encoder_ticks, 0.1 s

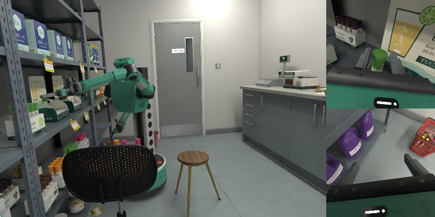R joints -66 7 -13 128 135 107 121, -68 -346 533, -43 -70 -57, -90 32 29, 110. L joints 118 20 -126 77 14 -22 -67, 871 48 1065, 91 -39 -14, -40 -92 -1, 46. Torso joints 456. Base. Camera 1530 1391 1170, -81 -56 -17, -56 83 -5
1298,2130,1896,3508,3580,3265,3428,110,3395,2271,618,2928,2204,1796,1286,46,456,0,0,2048

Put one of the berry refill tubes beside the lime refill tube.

1299,2130,1896,3508,3580,3265,3428,110,3393,2271,618,2926,2203,1797,1286,46,456,0,0,2048
